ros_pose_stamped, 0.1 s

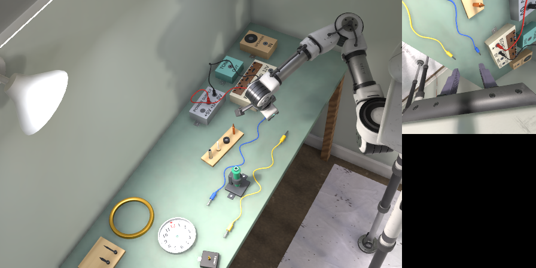R 622 -101 182, 0 -43 -90, 81 -52 25, 45. Base. Camera 288 1021 1669, 28 -52 -81, -93 -35 -10
pose: {position: {x: 0.6216, y: -0.1014, z: 0.1819}, orientation: {x: 0.867, y: 0.447, z: -0.098, w: 0.196}}
gripper: {position: 0.0454}
base: {forward: 0.0000, left: 0.0000, turn_left: 0.000}

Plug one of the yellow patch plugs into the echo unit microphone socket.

pose: {position: {x: 0.5909, y: -0.0849, z: 0.1481}, orientation: {x: 0.816, y: 0.512, z: -0.170, w: 0.207}}
